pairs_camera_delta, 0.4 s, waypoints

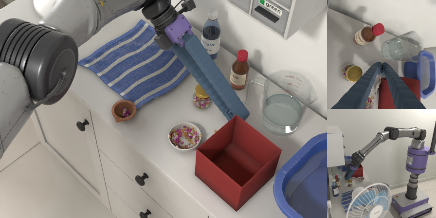R 188 11 1397, 58 71 40, 47 11 -87, 0. Camera 1191, -1 -59 -81

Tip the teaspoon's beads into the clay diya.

position x=+0 y=+0 z=+0 grip=+1
